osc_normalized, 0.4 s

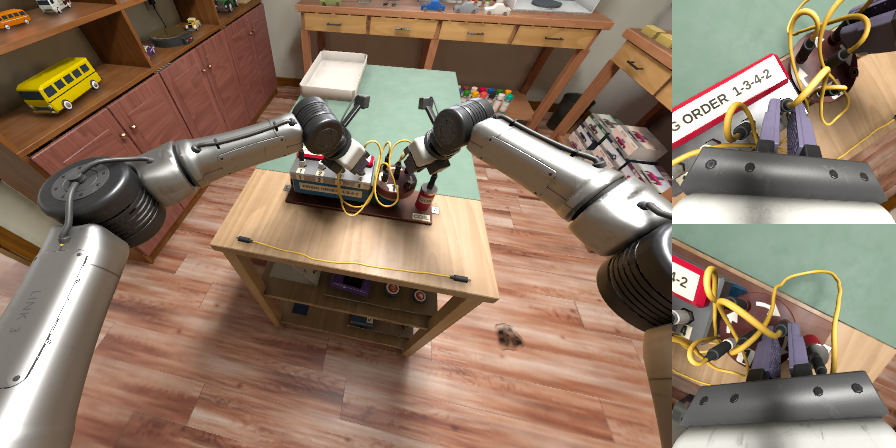R 745 -76 138, 39 27 -88, 57 -82 0, 12. L 702 59 154, 47 -40 -78, -63 -77 2, 12. Camera 235 15 533, 59 12 -80, 20 -98 0

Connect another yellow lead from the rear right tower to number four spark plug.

[-0.006, 0.000, -0.034, -0.013, 0.014, 0.002, 0.99, -0.011, 0.004, -0.031, 0.007, 0.013, 0.004, 0.99]
